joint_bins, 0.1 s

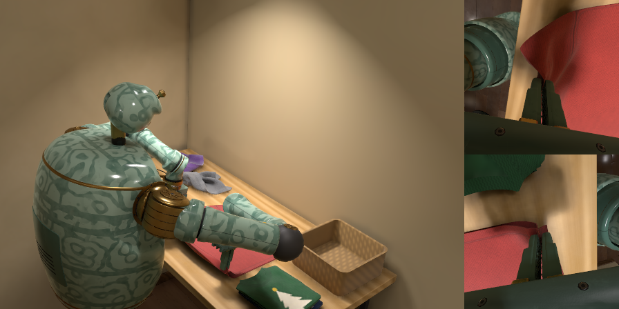R joints 80 40 -97 118 110 -99 18, 353 -147 53, -17 0 -98, -98 -2 17, 4. L joints 86 41 -97 128 114 -102 29, 322 140 95, -15 0 -99, 99 0 -15, 4. Torso joints 317. Base. Camera -495 -1105 1041, 60 68 -42, 77 -64 6

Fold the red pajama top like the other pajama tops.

129 127 128 122 134 126 124 4 131 126 130 117 138 125 120 13 128 128 128 128
